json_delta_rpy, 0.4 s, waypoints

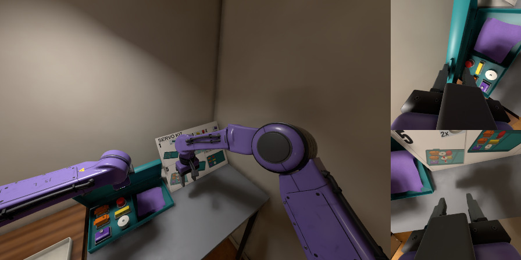R 566 -95 921, 0 0 -100, 33 -95 0, 50. L 574 172 1002, 58 20 -79, -74 -26 -62, 36. Base. Camera 138 -22 1426, 85 -21 -47, -24 -97 0

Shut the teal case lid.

{"right": {"position": {"x": 0.1, "y": 0.2, "z": 0.1}, "rotation": {"roll": 0.0, "pitch": -0.1, "yaw": 0.0}}, "left": {"position": {"x": -76.3, "y": -26.4, "z": -65.7}, "rotation": {"roll": 3.7, "pitch": -10.2, "yaw": -0.3}}}
